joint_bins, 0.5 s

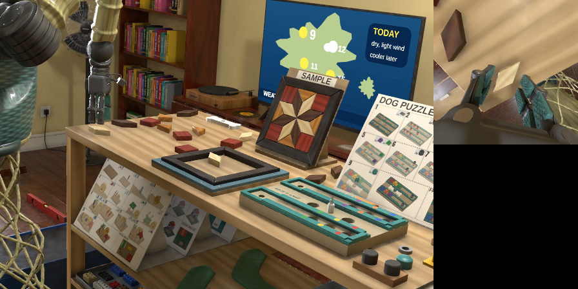R joints 135 -11 33 122 -50 -21 136, 518 76 958, 0 0 -100, -84 -54 0, 54. Torso joints 745. Base. Camera -739 -1576 1486, 72 64 -28, 68 -73 7

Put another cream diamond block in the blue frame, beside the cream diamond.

122 119 121 126 121 138 134 122 128 128 128 128
